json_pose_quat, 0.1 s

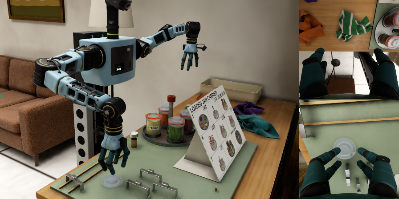R 432 -478 75, 0 1 -100, 5 100 1, 39, tips 19 -28 131, 19 28 131, -19 28 131, -19 -28 131. L 363 323 310, 0 0 -100, 0 -100 0, 112, tips 19 66 131, 19 -66 131, -19 -66 131, -19 66 131. Base. Camera 973 -1160 611, -48 82 -31, 86 52 3
{"right": {"position": [0.432, -0.478, 0.075], "rotation": [0.001, -0.025, -1.000, -0.004], "gripper": 0.039, "thumb": [0.019, -0.028, 0.131], "index": [0.019, 0.028, 0.131], "middle": [-0.019, 0.028, 0.131], "ring": [-0.019, -0.028, 0.131]}, "left": {"position": [0.363, 0.323, 0.310], "rotation": [0.000, 1.000, 0.000, -0.001], "gripper": 0.112, "thumb": [0.019, 0.066, 0.131], "index": [0.019, -0.066, 0.131], "middle": [-0.019, -0.066, 0.131], "ring": [-0.019, 0.066, 0.131]}, "base": [0.000, 0.000, 0.000]}

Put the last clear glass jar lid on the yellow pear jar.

{"right": {"position": [0.430, -0.493, 0.068], "rotation": [-0.001, -0.024, -1.000, 0.000], "middle": [-0.019, 0.027, 0.131], "ring": [-0.019, -0.027, 0.131]}, "left": {"position": [0.363, 0.324, 0.310]}}
